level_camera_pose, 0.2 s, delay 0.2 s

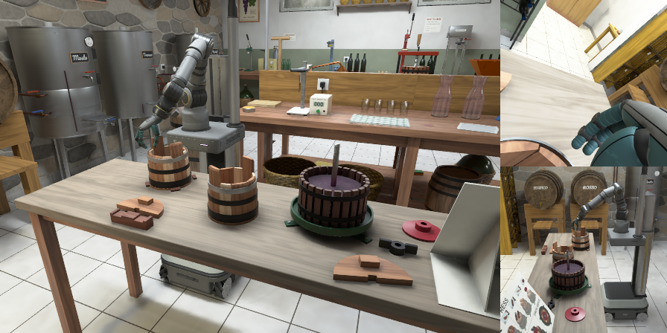R -379 353 1147, 0 100 0, -93 0 -36, 23, tips 13 23 105, 19 56 105, 3 62 105. Base. Camera 514, 0 36 93, 100 0 0
R405588537500600500407500464023t500500500i500500500m500500500 B500500500

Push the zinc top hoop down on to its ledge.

R405587537500600500407500464020t501500500i499499501m500494500
